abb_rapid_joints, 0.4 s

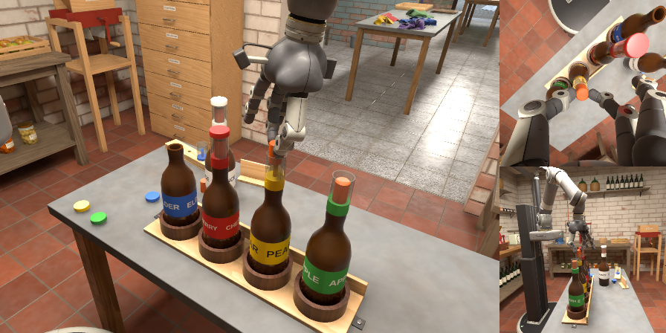R joints 41 37 -6 91 -13 71 -120, 459 -389 333, -7 13 -99, 64 77 6, 20, tips 0 -23 175, 30 95 176, 0 20 178, -30 95 176. Torso joints 877. Camera -15 -685 612, 68 51 -52, 61 -79 3
MoveAbsJ [40.8,36.7,-6.4,91.5,-12.5,71.0,-120.1], vmax, fine, tool0;
g_MoveTo 19.6;
Set_thumb [0.0,-23.3,175.5];
Set_index [30.3,94.6,175.8];
Set_middle [0.0,19.6,177.6];
Set_ring [-30.3,94.7,176.1];
Set_torso [876.6];

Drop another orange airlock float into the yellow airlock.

MoveAbsJ [40.8,37.0,-6.4,91.6,-12.3,70.5,-120.0], vmax, fine, tool0;
g_MoveTo 24.5;
Set_thumb [0.0,-26.3,175.5];
Set_index [30.3,94.7,175.8];
Set_middle [0.0,22.8,177.7];
Set_ring [-30.3,94.4,176.3];
